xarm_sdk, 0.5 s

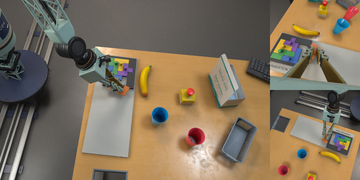R 858 -396 77, 54 2 -84, 8 -100 3, 14. Camera 892 -927 1057, 4 47 -88, 100 6 8
arm.set_servo_cartesian([858.4, -396.1, 76.8, 177.9, -32.4, 5.8])
arm.set_gripper_position(66)

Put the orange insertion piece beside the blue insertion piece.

arm.set_servo_cartesian([851.6, -341.6, 70.2, 179.0, -36.9, 28.2])
arm.set_gripper_position(0)
